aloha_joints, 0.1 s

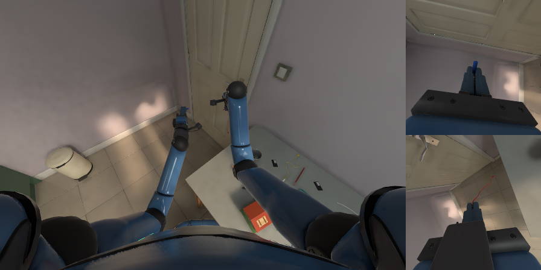R joints -9 37 101 -7 -106 76, 681 -144 1156, 53 -3 -85, -80 -34 -49, 3. L joints -18 7 107 -40 -28 126, 674 99 1151, 100 0 3, 3 1 -100, 7. Torso joints 739. Base. Camera 106 -1 1658, 61 -1 -79, -1 -100 0
[-0.306, 0.129, 1.862, -0.701, -0.489, 2.195, 0.08, -0.160, 0.643, 1.761, -0.117, -1.849, 1.326, 0.03, 0.739, 0.000, 0.000, 0.000]

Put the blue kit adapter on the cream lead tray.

[-0.307, 0.129, 1.864, -0.698, -0.491, 2.196, 0.00, -0.223, 0.702, 1.684, -0.133, -1.910, 1.521, 0.00, 0.739, 0.000, 0.000, 0.000]
